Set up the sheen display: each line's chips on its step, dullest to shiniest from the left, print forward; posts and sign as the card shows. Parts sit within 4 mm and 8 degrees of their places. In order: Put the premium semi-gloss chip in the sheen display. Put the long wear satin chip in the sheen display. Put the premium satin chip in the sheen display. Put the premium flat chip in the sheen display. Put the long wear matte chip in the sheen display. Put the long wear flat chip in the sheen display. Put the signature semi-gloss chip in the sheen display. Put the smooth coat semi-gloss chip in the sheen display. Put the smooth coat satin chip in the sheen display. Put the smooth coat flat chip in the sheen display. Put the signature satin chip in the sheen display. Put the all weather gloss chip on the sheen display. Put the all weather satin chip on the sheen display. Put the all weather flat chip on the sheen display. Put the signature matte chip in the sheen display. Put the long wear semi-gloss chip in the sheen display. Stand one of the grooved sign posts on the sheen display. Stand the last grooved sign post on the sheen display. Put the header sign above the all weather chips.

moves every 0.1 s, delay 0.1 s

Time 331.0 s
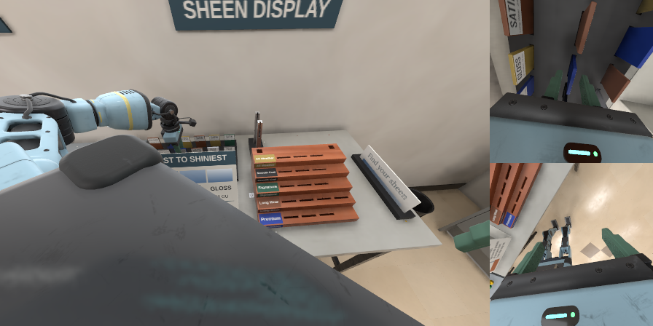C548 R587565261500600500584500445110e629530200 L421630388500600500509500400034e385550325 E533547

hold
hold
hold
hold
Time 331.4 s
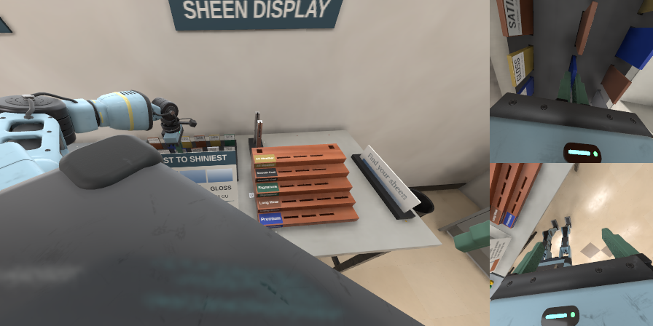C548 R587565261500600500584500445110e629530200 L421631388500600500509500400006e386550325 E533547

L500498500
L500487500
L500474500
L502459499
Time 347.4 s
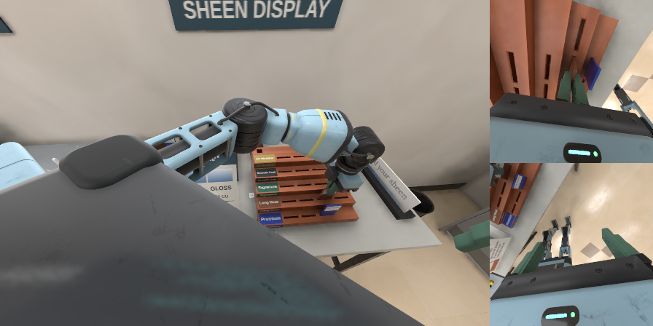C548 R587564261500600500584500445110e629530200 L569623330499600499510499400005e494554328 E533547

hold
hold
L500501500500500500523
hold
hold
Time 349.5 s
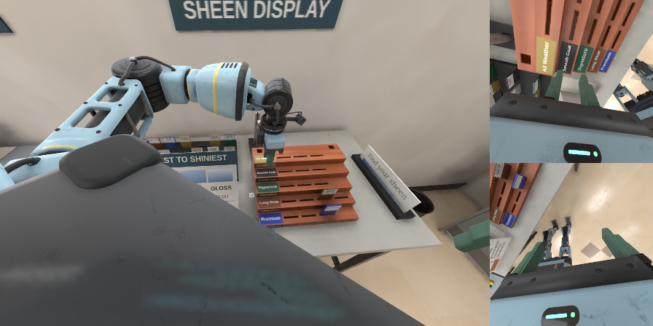C548 R587565261500600500584500445110e629530200 L511599347500600501510501401031e438539346 E533547

L441489518
L441489517
L442491517
L441493518
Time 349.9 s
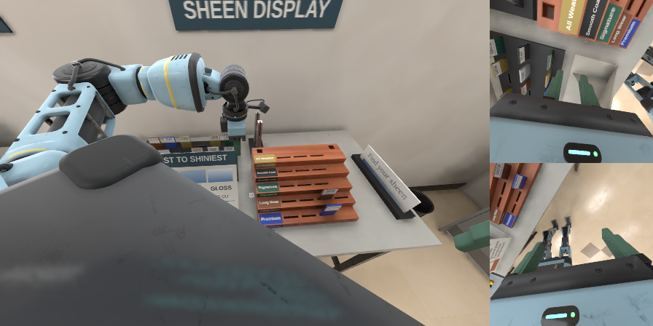C548 R587565261500600500584500445110e629530200 L485594354500600500510500401031e413539341 E533547

L441498518500501500500e454503474
L442504518
L445515517
L449527515
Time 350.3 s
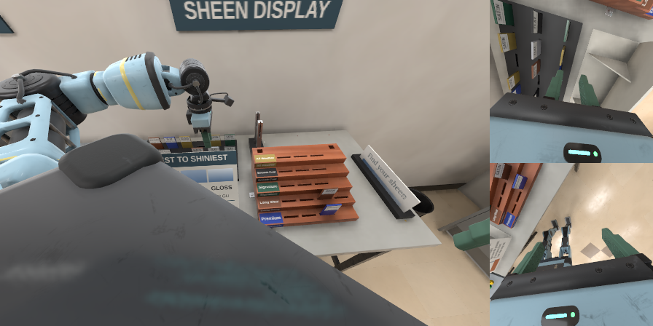C548 R587565262500600500583500445110e629530200 L460595363501600500509500400031e392542331 E533547

L460536512
L472543508
L483543504
L492536502
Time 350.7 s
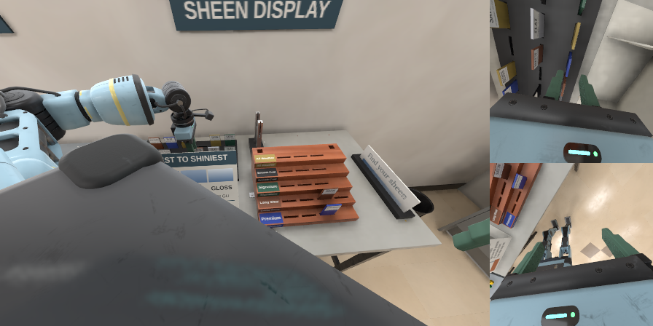C548 R587565262500600500583500445110e629530200 L445609367500600500509500400031e383546322 E533547

L497527501
L499518500
L500510500
hold
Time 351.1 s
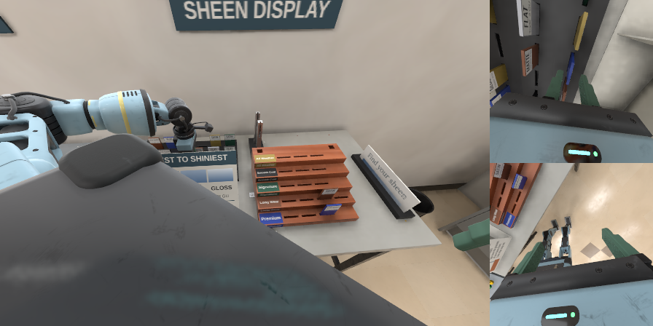C548 R587565262500600500584500445110e629530200 L442622367500600500510500400031e383548322 E533547

L500501500
hold
hold
hold
L499509500
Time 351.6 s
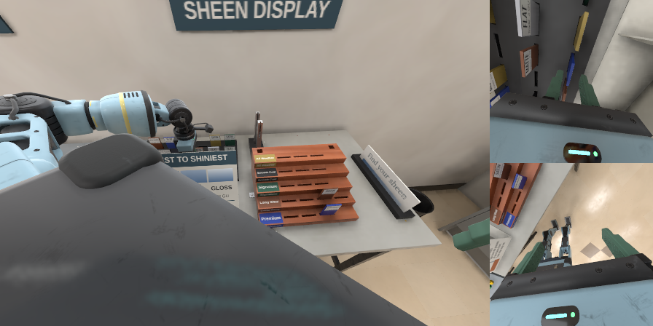C548 R587565262500600500584500445110e629530200 L443622367500600500510500400031e383549323 E533547

L497518501499500500500
L498520501
L499515501
L500509500
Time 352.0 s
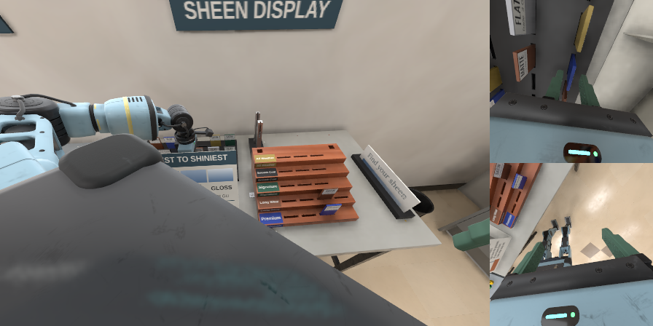C548 R587565262500600500584500445110e629530200 L442627368500600500510500400031e384550324 E533547

L500505500500500500469
L500502500
hold
hold
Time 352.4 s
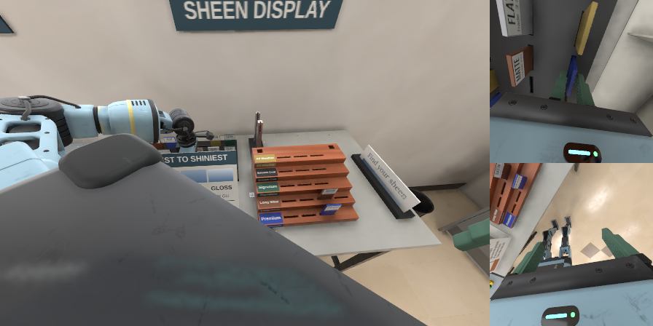C548 R587565262500600500584500445110e629530200 L442631368500600499510499400012e384550324 E533547

hold
hold
L500498500
L500486500
L501471500
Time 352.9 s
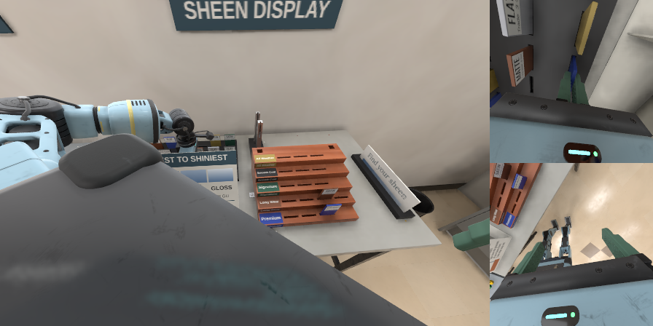C548 R587565262500600500584500445110e629530200 L442631368500600500510500400005e384550324 E533547

L502455499
L504444498
L509438497
L514437495
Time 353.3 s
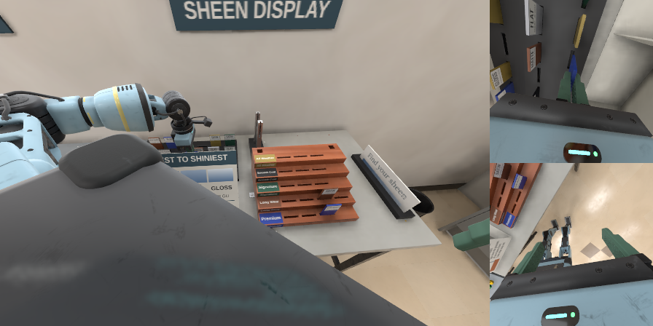C548 R587565262500600500584500445110e629530200 L443613367500600500510500400005e382548322 E533547

L521439491e510486510
L527442488
L535447485
L541454481
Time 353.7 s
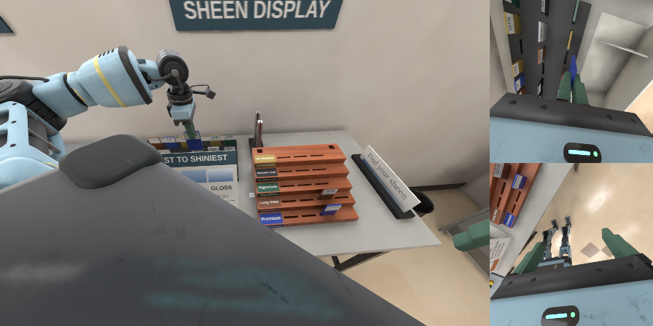C548 R587565262500600500583500445110e629530200 L451586363500600500509500400005e385542325 E533547

L548462478500500500500
L552469476e538477522
L555478475e543477521
L558484474e548479519
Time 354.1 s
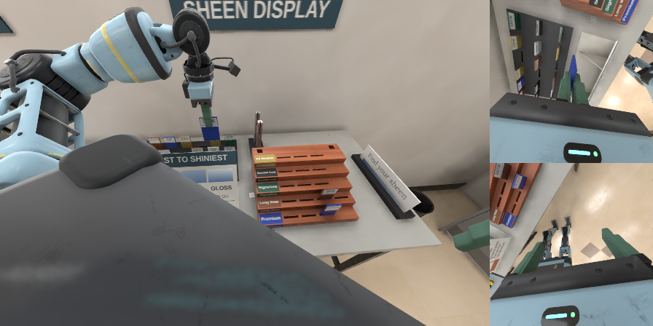C548 R587565261500600500584500445110e629530200 L471569354500600500509500400005e399533334 E533547

L559491473e551482516
L559496473e553484513
L559502472
L559505473
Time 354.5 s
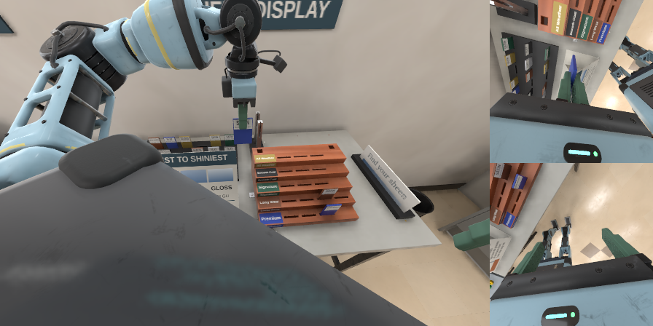C548 R587565262500600500583500445110e629530200 L497564343500600500509500400005e422525342 E533547

L559510473
L557516473
L555523474e556501496
L553529476
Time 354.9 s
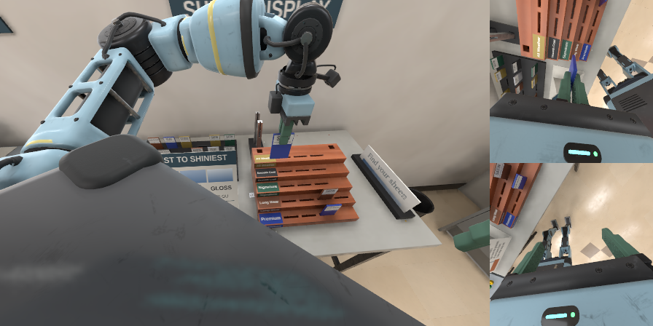C548 R587565261500600500584500445110e629530200 L522568330500600499509499400005e447523344 E533547

L548538479
L542546481
L534553485
L526556489
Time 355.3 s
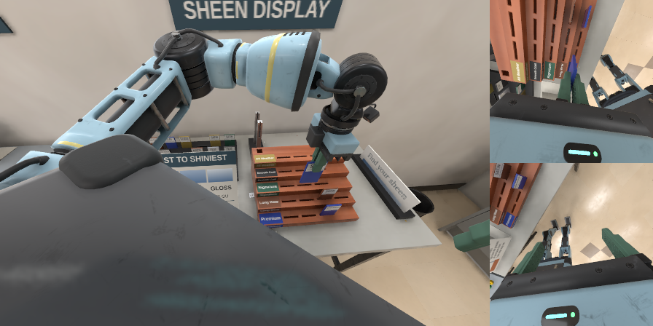C548 R587565261500600500584500445110e629530200 L541581322500600499509499400005e469529340 E533547

L519559492
L513558495
L507551497
L502540500
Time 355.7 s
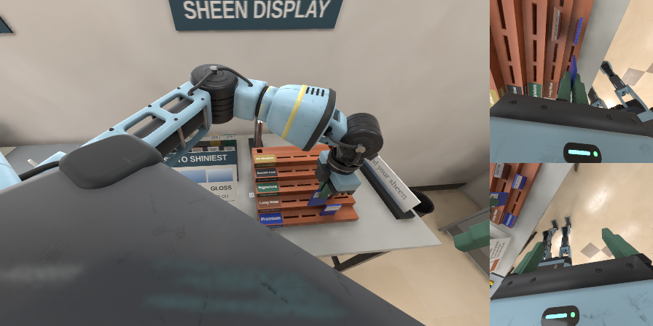C548 R587565261500600500584500445110e629530200 L552605316500600499510499400005e480542338 E533547

L500529501
L500521501e502508498
L499511500
hold
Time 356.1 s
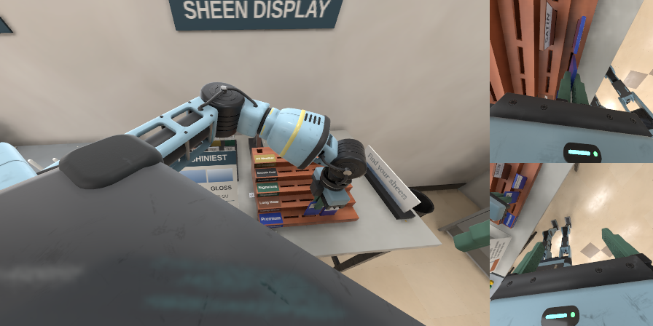C548 R587565261500600500584500445110e629530200 L554621316500600499510499400005e482549336 E533547

hold
L500500501
hold
L500502502
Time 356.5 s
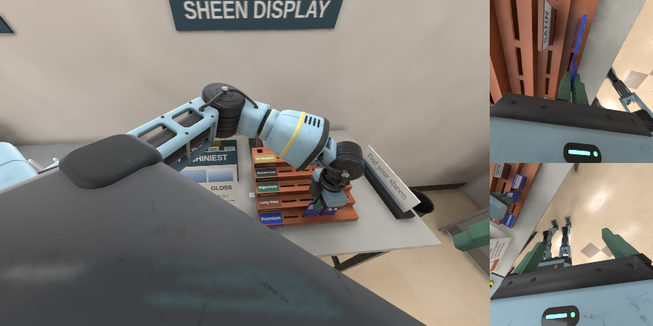C548 R587565262500600500583500445110e629530200 L554623316500600499510499400005e482550337 E533547

L500503503
L500503502500499500500
L500502501
L500503500
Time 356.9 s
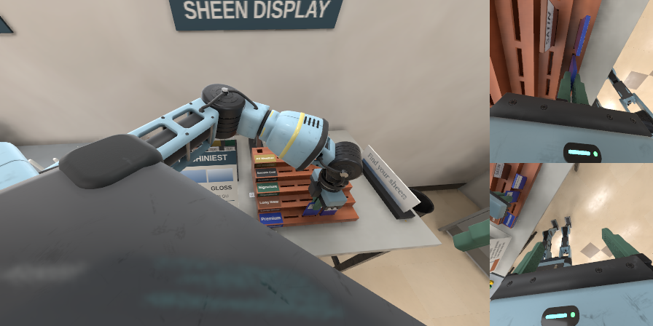C548 R587565262500600500584500445110e629530200 L554624317500600499511499401005e482550337 E533547

L500505500
L500505500
L500505500
L500505499
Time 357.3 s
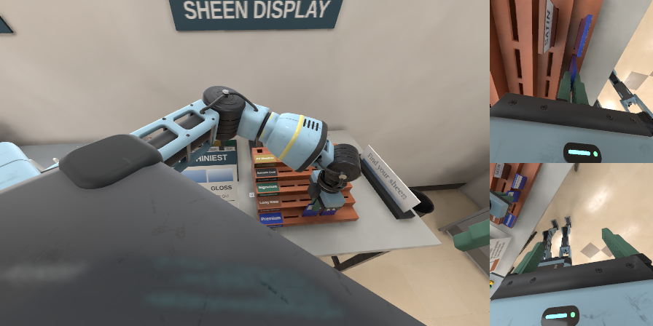C548 R587565262500600500584500445110e629530200 L554626317500600499511499401005e482551337 E533547

L500506500
L500506500
L500505500
L500505500
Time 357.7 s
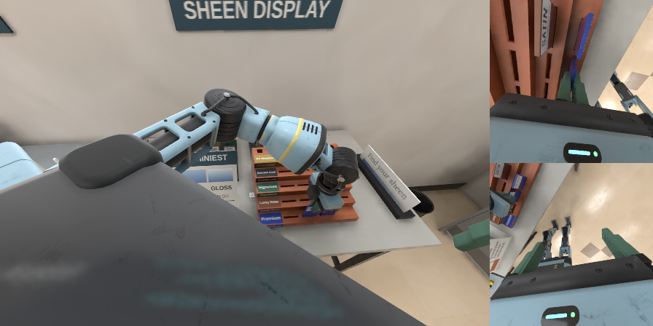C548 R587565262500600500584500445110e629530200 L554629317500600499511499401005e482553336 E533547

L500505500
hold
hold
L500501500500500500523
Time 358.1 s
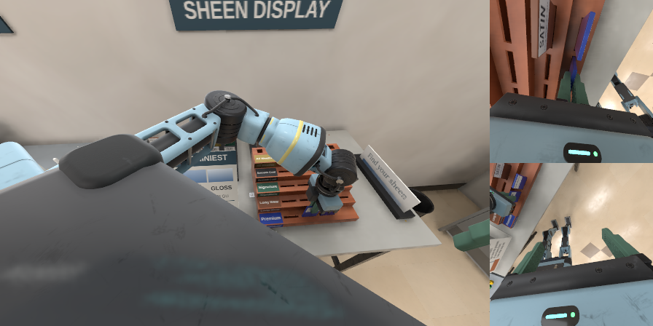C548 R587565262500600500584500445110e629530200 L554630317500600499511499401005e482554336 E533547

hold
hold
hold
L500497500
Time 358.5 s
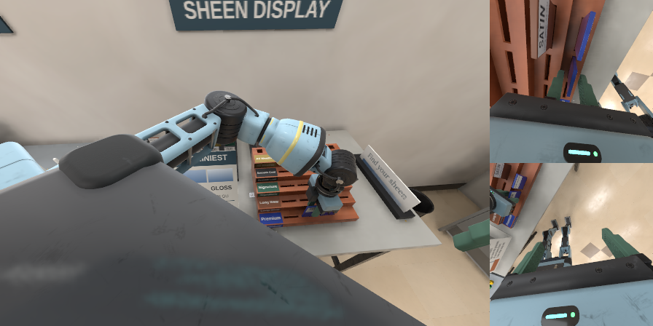C548 R587565262500600500584500445110e629530200 L554631317500600499511499401028e482554336 E533547

L500487500
L500473501
L498457502
L493447504
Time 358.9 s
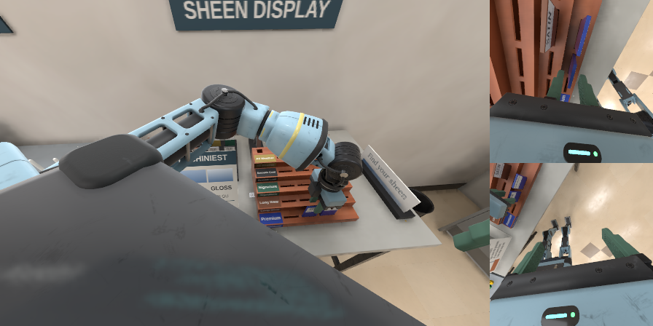C548 R587565262500600500584500445110e629530200 L554622317500600499510499401028e482550337 E533547

L483445510500500501500
L473449517500500502500
L462460523500500502500
L453472528500500502500
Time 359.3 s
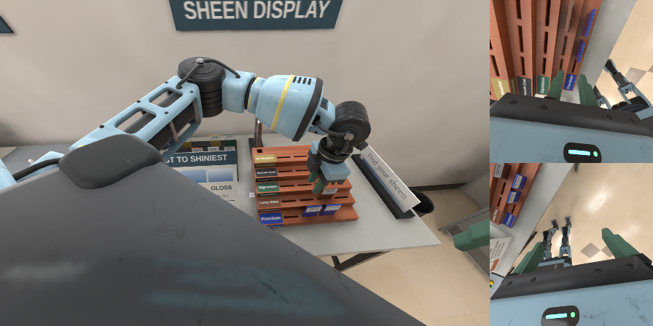C548 R587565262500600500584500445110e629530200 L547602322499600500510500401028e473538341 E533547

L448485531499500503500e448490512
L446494533e447495509
L445502533500500503500
L445506533500500503500
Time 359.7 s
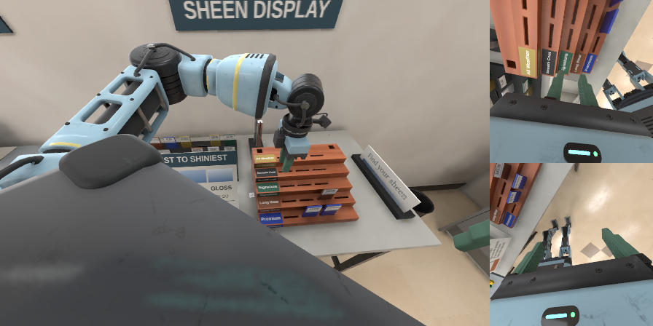C548 R587565261500600500584500445110e629530200 L525593334497600499510500401028e451533345 E533547

L446508532499501503500
L446510532500501503503
L447511532500500503500
L446511533e455506490
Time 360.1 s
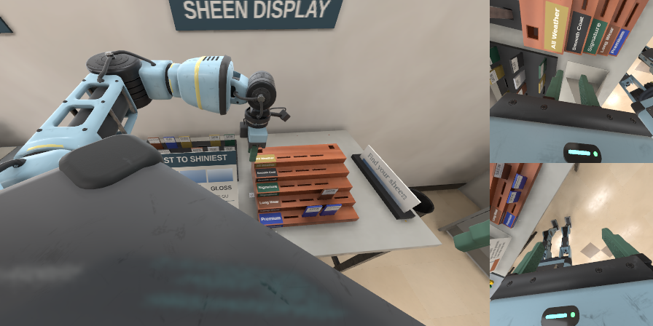C548 R587565261500600500584500445110e629530200 L501596348493600499509500400031e428536345 E533547

L446511532500500502500e458505488
L446510533500500503500e462506487
L446510533500500503500e466507486
L446510532e470507486
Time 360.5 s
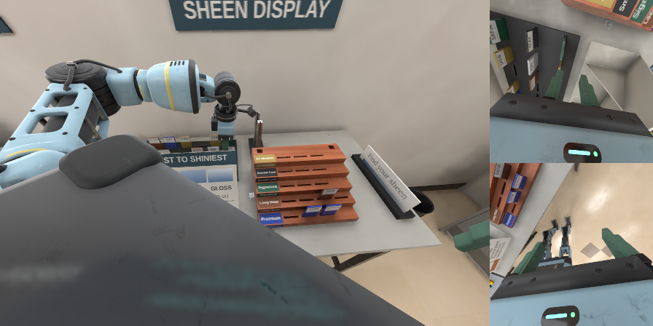C548 R587565261500600500584500445110e629530200 L477601363490599499510500400031e410539340 E533547

L446510532500500502500e473506486
L446511533500500503500
L447510533500500503500
L447510532500500503500
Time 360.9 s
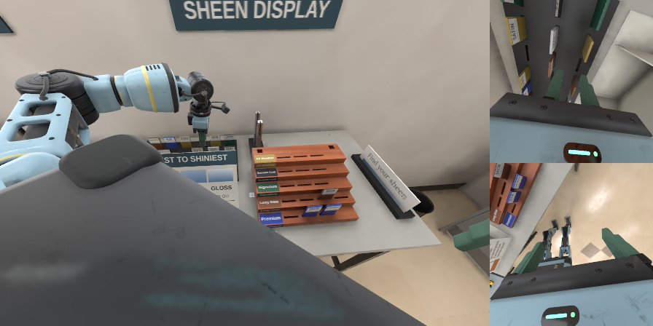C548 R587565262500600500583500445110e629530200 L450606379486599498510499400031e398542334 E533547

L446510533501500502500
L446511533501501502500
L446510533501501503500
L446510533500500503500
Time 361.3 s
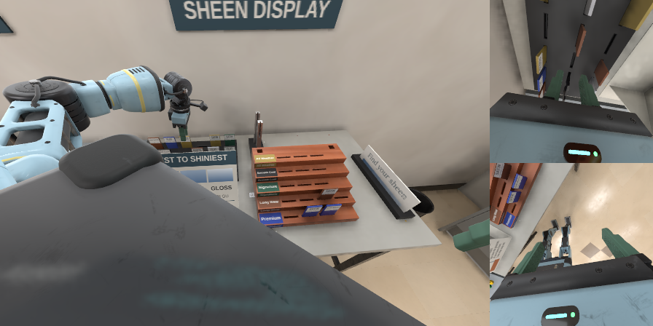C548 R587565262500600500584500445110e629530200 L426611393483599498509500400031e393545331 E533547

L449509532500500502500e508500506
L454509529501500502500
L463512524501500502500
L474516517
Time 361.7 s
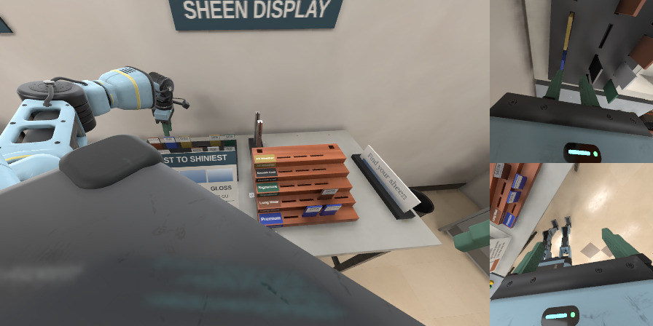C548 R587565261500600500584500445110e629530200 L406615404481598498509500400031e395546333 E533547

L487516510501501501500
L496515504
L500509501
hold
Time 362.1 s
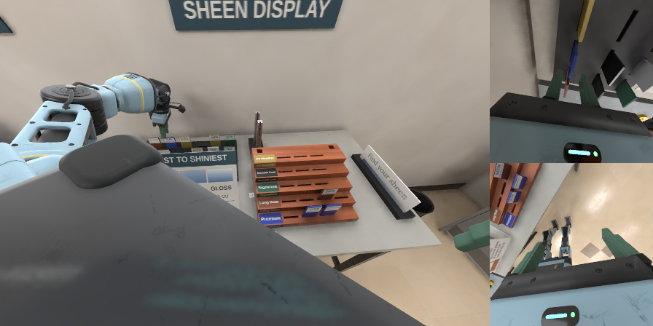C548 R587565261500600500584500445110e629530200 L399622409480598498508500400031e400549335 E533547

hold
hold
L502510501500499501500
L503519501
L503519500
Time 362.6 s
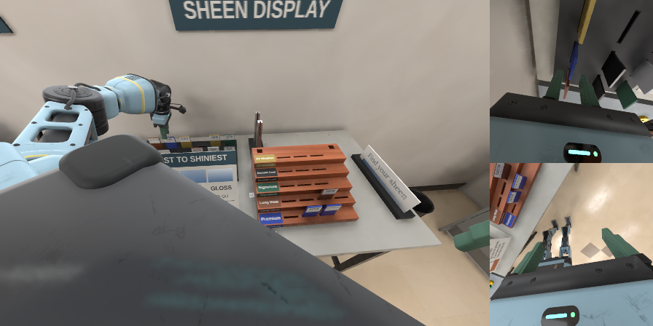C548 R587565261500600500584500445110e629530200 L399623409480598499509500400031e401550336 E533547

L501514500
L500509500
L500505500500500500469
hold
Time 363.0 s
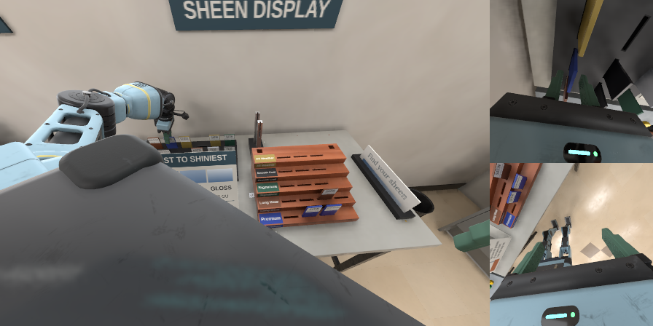C548 R587565261500600500584500445110e629530200 L400631409479598498509500400031e403553337 E533547

hold
hold
L500498500
L500487500
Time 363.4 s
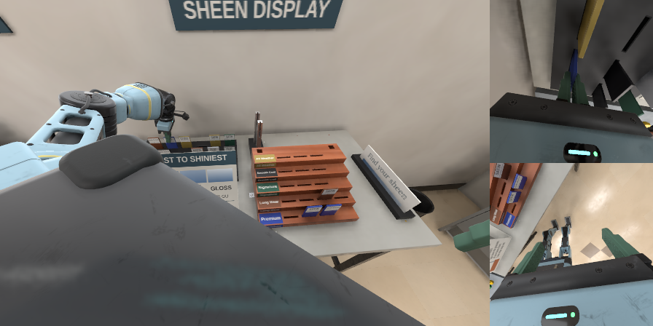C548 R587565261500600500584500445110e629530200 L400631409479598498509500400005e403553337 E533547

L501473500
L503458498
L508446495
L516443489499499500500
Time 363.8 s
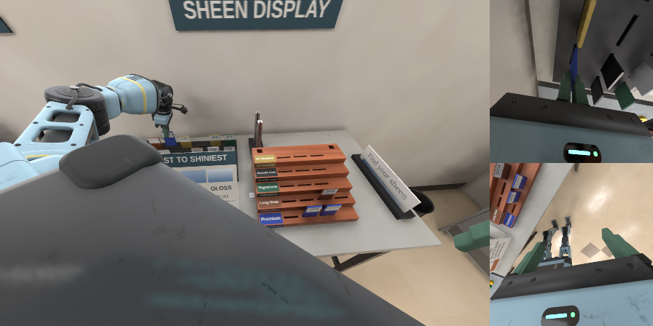C548 R587565261500600500584500445110e629530200 L400623409479598498509500400005e400549335 E533547

L524446483
L532452478
L538458474e492486493
L543464470
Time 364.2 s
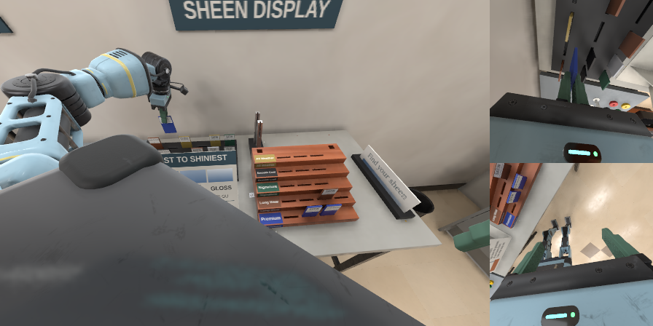C548 R587565261500600500584500445110e629530200 L410597402479598498510500400005e394542331 E533547

L546470468
L549476466
L550480465
L551482464
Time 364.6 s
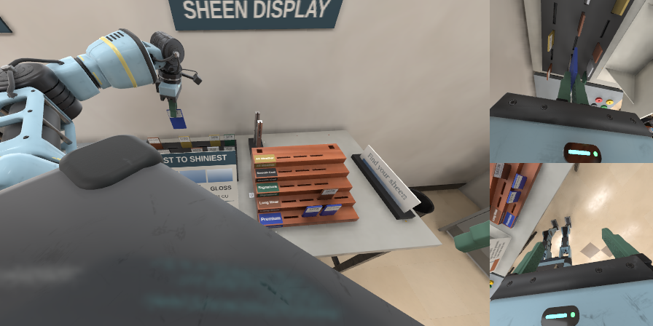C548 R587564261500600500584500445110e629530200 L430583388478598498510500400005e393538330 E533547

L551483464e515488508
L552484464
L552483464
L552484464
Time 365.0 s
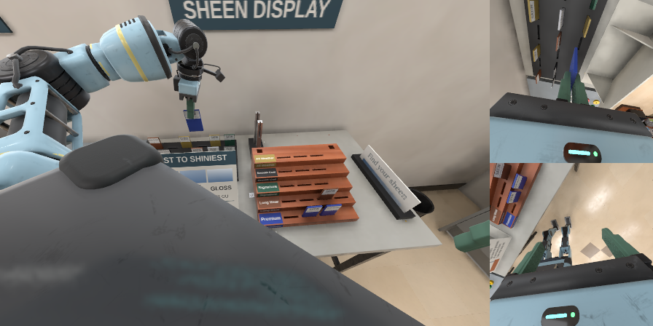C548 R587564261500600500584500445110e629530200 L449576375478598498510500400005e399533334 E533547

L551484465e531477510
L550485465e534470507
L551485464500499500500e537468504
L552488463e542473504
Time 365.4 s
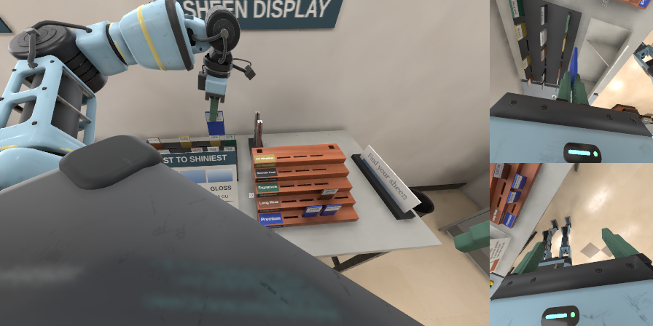C548 R587564261500600500584500445110e629530200 L473568358478598498509500400005e412524338 E533547

L552491464e544480504
L552498464e547487504
L552501464e549489501
L551508465e549493499
